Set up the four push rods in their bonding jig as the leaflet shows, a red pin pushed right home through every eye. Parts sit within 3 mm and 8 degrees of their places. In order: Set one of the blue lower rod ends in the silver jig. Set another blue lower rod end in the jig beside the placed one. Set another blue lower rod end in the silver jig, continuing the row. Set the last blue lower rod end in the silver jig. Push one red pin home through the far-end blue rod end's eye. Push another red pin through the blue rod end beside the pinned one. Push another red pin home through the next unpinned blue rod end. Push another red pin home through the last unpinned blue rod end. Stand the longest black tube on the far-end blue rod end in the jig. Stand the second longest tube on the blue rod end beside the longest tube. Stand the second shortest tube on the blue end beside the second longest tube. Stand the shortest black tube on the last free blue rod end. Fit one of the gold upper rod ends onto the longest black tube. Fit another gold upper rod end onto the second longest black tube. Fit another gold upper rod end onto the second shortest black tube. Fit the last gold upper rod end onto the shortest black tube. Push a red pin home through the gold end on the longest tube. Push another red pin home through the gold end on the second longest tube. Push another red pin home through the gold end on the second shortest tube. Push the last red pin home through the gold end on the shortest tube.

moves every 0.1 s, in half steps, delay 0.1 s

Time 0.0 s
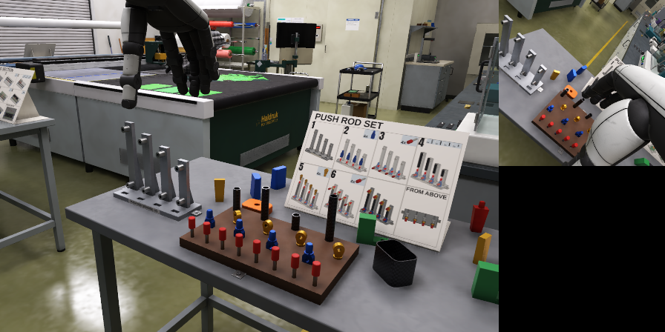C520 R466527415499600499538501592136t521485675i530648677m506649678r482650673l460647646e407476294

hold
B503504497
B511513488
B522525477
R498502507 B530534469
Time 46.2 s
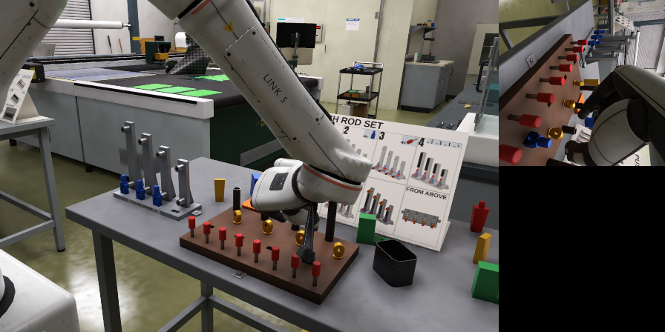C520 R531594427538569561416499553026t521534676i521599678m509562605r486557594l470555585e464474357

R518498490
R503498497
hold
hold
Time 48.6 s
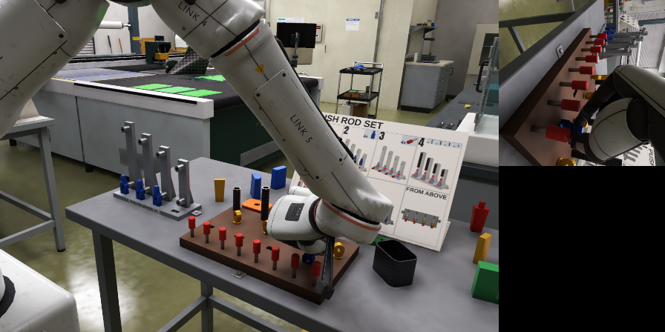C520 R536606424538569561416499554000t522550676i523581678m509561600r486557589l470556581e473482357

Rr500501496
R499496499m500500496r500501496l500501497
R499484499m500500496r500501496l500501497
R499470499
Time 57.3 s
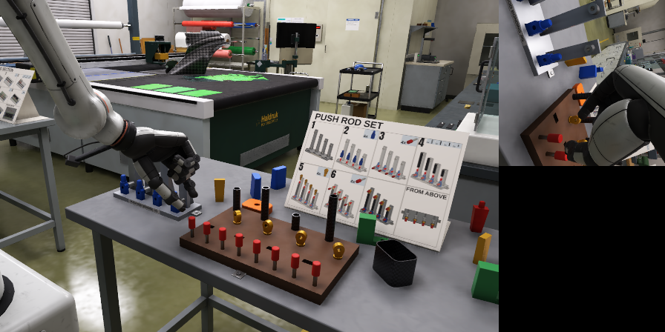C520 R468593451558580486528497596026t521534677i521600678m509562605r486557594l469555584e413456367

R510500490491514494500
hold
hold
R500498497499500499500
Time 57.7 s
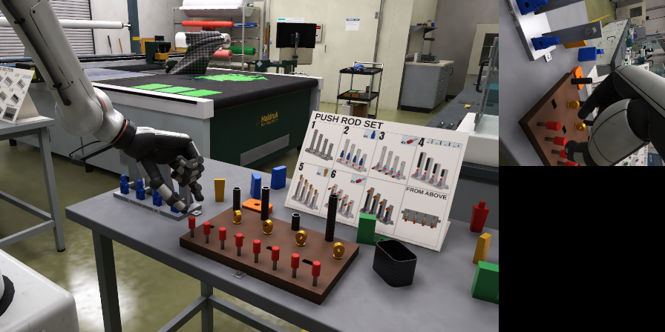C520 R470593448558577475538501592026t521534677i521600678m509562605r486557594l469555584e413457371

hold
R501498499
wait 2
R501500499
hold
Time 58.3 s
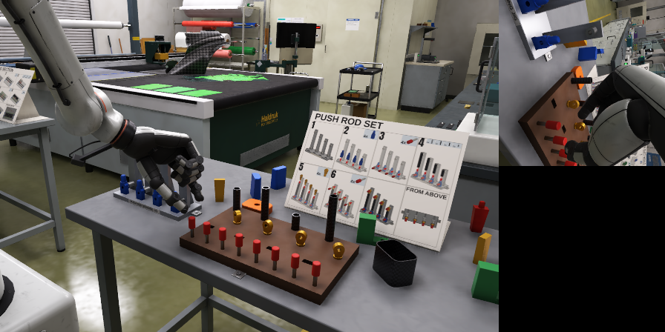C520 R470593448559577474538501592026t521534677i521600678m509562605r486557594l469555584e413457371

hold
R501498499
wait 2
R500520500t500505500i500495500
R500538500
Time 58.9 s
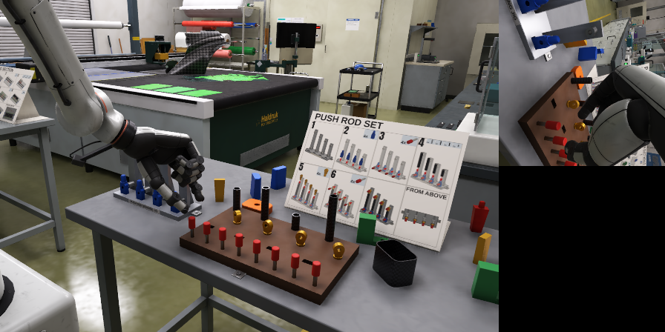C520 R471593448559577474538501592025t521534677i521599678m509562605r486557594l469555584e413457371

R499544499t500505500i500495500
R500538497t500504500i500495500
R500532497t500504500i500495500
R500526497t500504500i500495500
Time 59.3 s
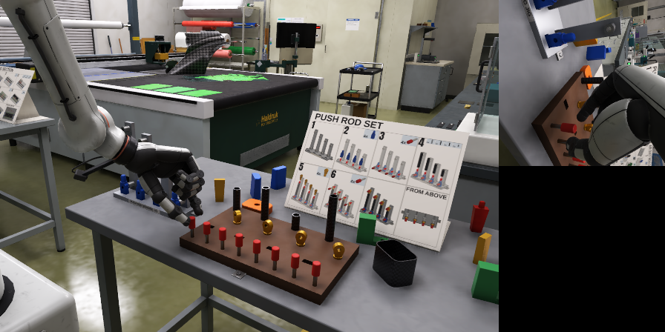C520 R470602448559576474539502592016t521541677i522593678m509562605r486557594l469555584e414460380

R500516497t500504500i500495500
Rt500504500i500494500
Rt500504500i501494500
Rt500504500i501494500
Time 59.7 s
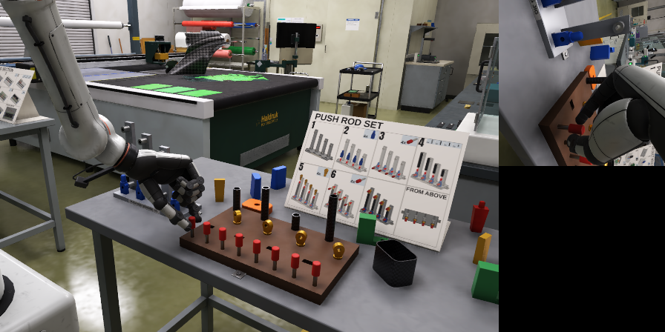C520 R470605448559577474538502592007t522546677i522586678m509562605r486557594l469555584e415462383

Rt500504500i501494500
Rt499504500i500494500
Rt500504499i500495498m500500499
Rt501509497i501491496m500500496r500500496l501501497
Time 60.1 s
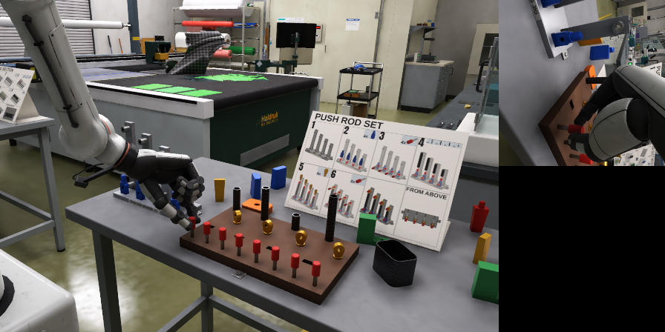C520 R470605448559577474538501592003t521548677i522582679m509562605r486557594l469555584e415462383

Rt502514495i503487494m500499495l501501496
Rm500500495r500500496
Rt501514496i502487496m500500495r500500496l501501496
Rm500500496r500500496
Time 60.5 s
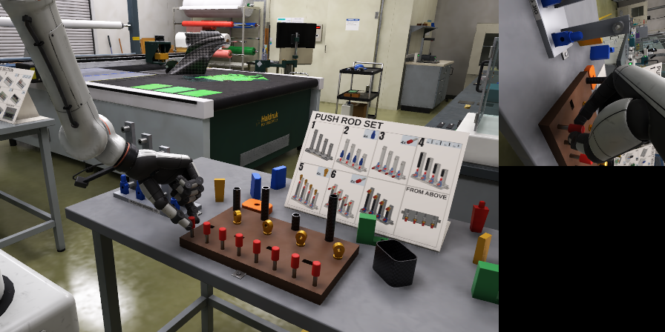C520 R470605448559577474538501592001t522549676i524581678m509562600r486557589l470556580e415462383

Rm500500496r500501496l501501497
R500496500i502486495m500500496r500501496l500501497
R500484500
R500468497m500500496r499501496l500501497
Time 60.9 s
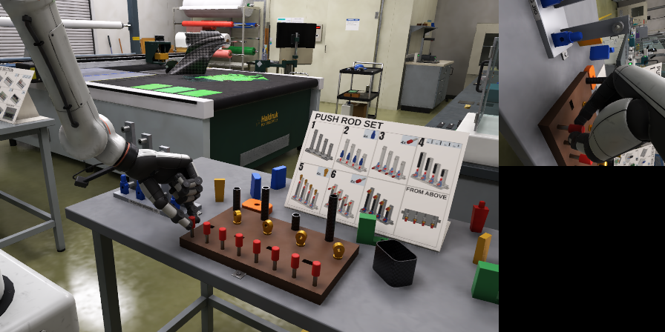C520 R470605449559577474538501592001t521549676i523581678m509562594r486558584l470558576e415462383

R500460497
R500458497i502487496m500501497r500502497l500501498
R500454497
R500454497m500502498r500502499
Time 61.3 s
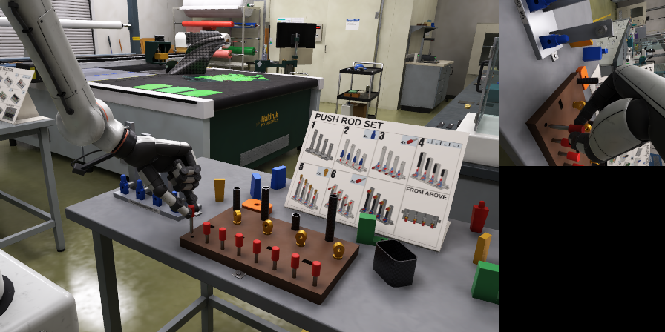C520 R470598448559577475538501592001t521549676i523581678m509562591r486559581l469559573e414459376

R501470499
hold
hold
hold
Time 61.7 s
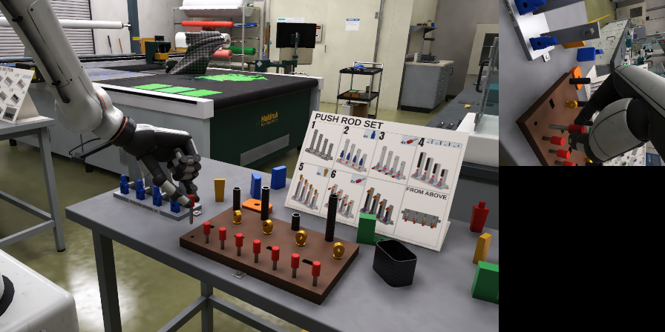C520 R470591448559577475538501592002t521549676i523581678m509565589r486560580l469559573e413457370

R493490502510506504500
R486480506520514508500
R480474509528520514500
R476476513533524518500
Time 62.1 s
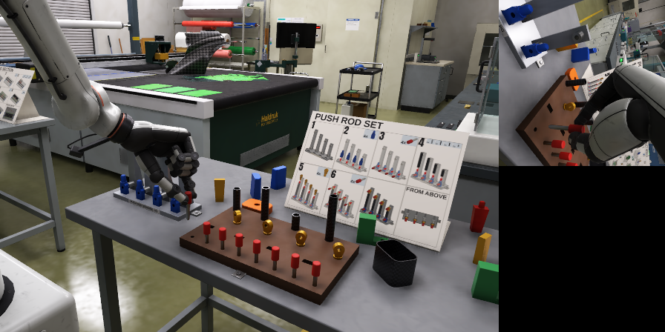C520 R468589450554581478545494589002t521549676i523581678m509565589r486560580l469559573e412456368

R471480516533528521500
R466486517531528522500
R462494519530528524500
R459502519530530524500
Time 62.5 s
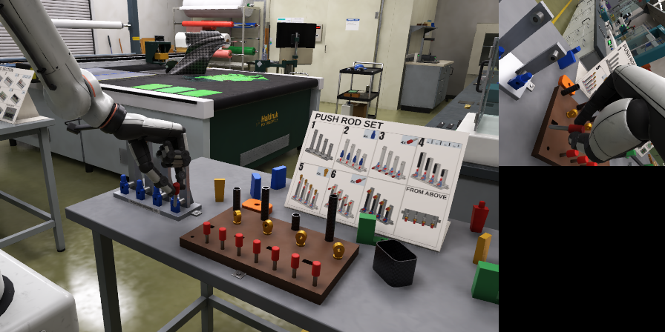C520 R460586454537593491564482575002t521549676i523581678m509565589r486560580l469559573e410455363

R455508520529530525500
R451512522529532525500
R448514525527532524500t503513496r499501499
R445516525526532522500
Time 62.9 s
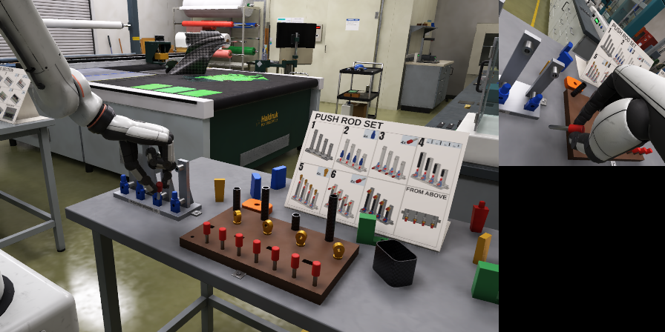C520 R449588460519598506583481552002t521549676i523581678m509565589r486560580l469559573e409455364

R442518525526534522500
R438518526526534522500
R434520528526534519500
R428520531526536517500
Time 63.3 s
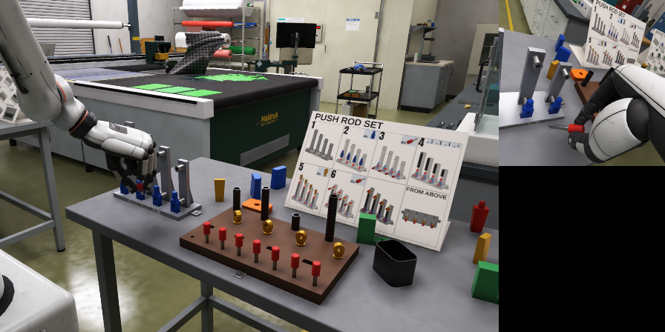C520 R435592467507597523596487525002t522549676i523581678m509565589r485561579l469559573e407457371

R424522532526538514500
R420524534527538512500
R414526537528538508500
R414526537528536502500
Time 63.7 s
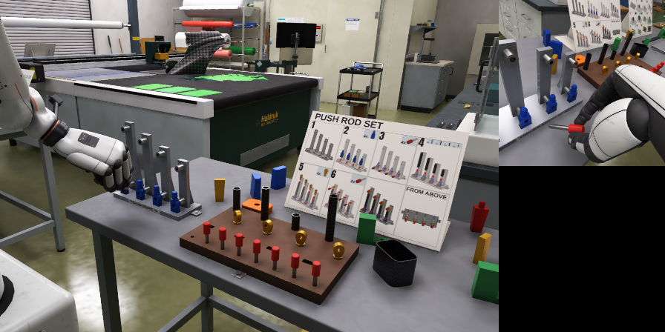C520 R418597475508591540600494494002t522549676i523581678m509565589r485561579l469559573e399461382

R416530538530536498500
R426532539531534494500
R441540543531534494500
R458546546530534492500
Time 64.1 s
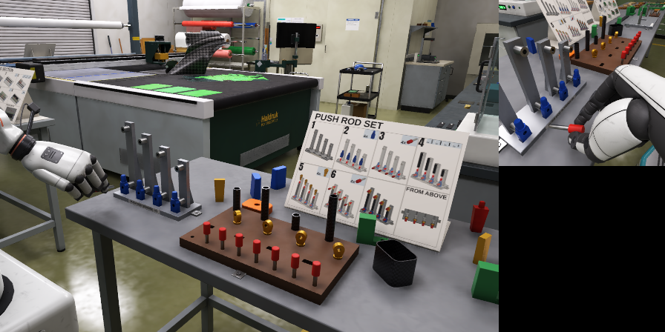C520 R401603485525579556594495466002t522549676i523581678m509565589r485561579l469559573e384474397

R478546543527532493500
R491538535525524494500
R502524530517514497500
R507510524
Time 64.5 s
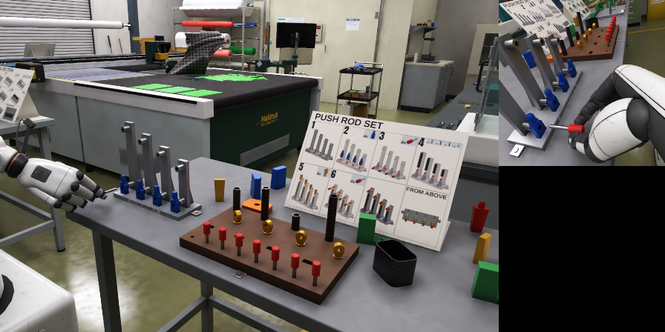C520 R398612494542566562583498445002t522549676i523581678m509565589r485561579l469559573e373493411

R509500514501500501500
hold
hold
hold
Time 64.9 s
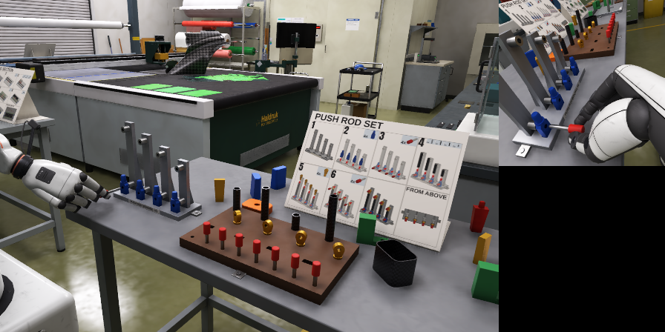C520 R399613497543565563583499444002t522549676i523581678m509565589r485561579l469559573e373496413

R504498501501498499500
R506500506501496499500
R509500508
R510498510
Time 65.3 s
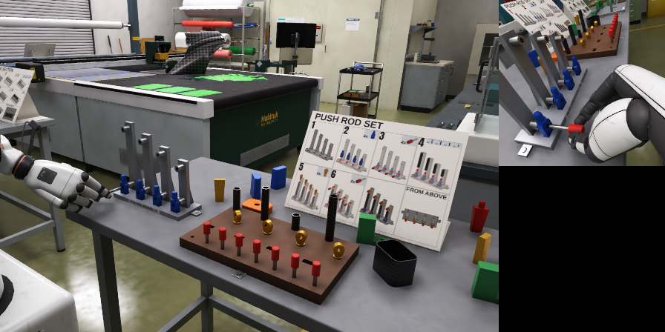C520 R400613498542565564584499445002t522549676i523581678m509565589r485561579l469559573e373496413

R510498513
R512498514
R514498517
R514498520
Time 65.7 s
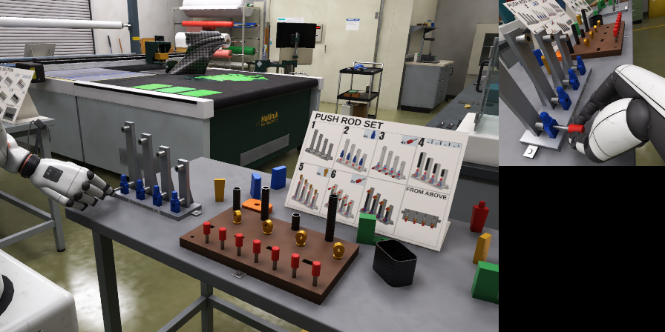C520 R402613501542565564584499446002t522549676i523581678m509565589r485561579l469559573e375497415

R516498524
R516498524
R514496520
R511496511
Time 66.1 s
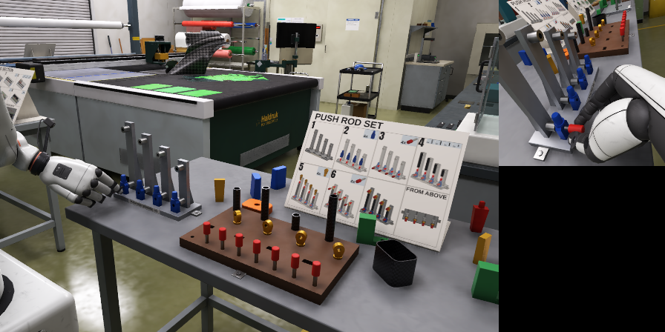C520 R405613507542565563584499445002t522549676i523581678m509565589r485561579l469559573e377499417

R506496506
hold
hold
hold
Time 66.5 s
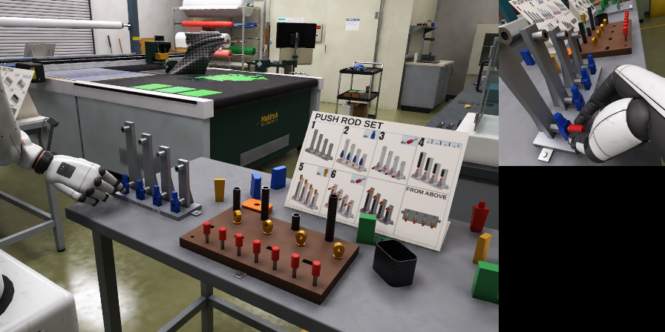C520 R406613508542565564584499446002t522549676i523581678m509565589r485561579l469559573e378500418

hold
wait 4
R501496499
hold
hold
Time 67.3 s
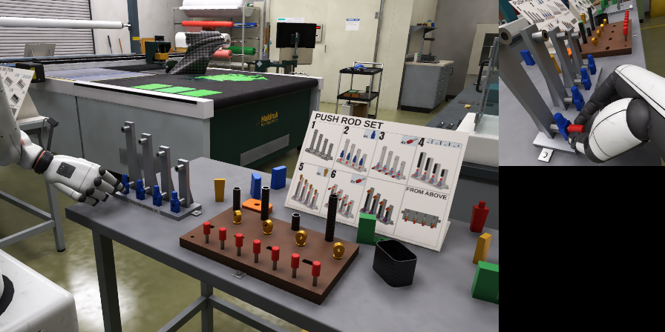C520 R406613508542565564584499446002t522549676i523581678m509565589r485561579l469559573e378500418

R500498497
R499498496
hold
hold
hold
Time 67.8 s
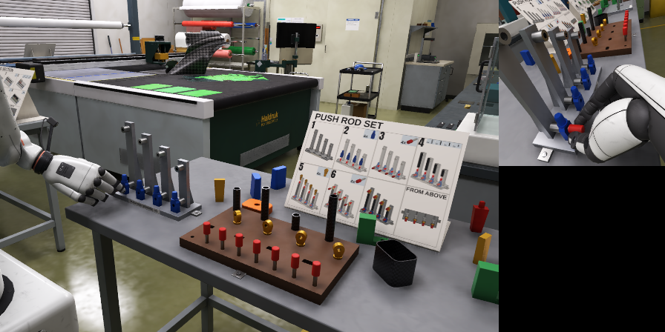C520 R406613508542565564584499446002t522549676i523581678m509565589r485561579l469559573e377500418

R501498499
R503498500
hold
hold
R499496496
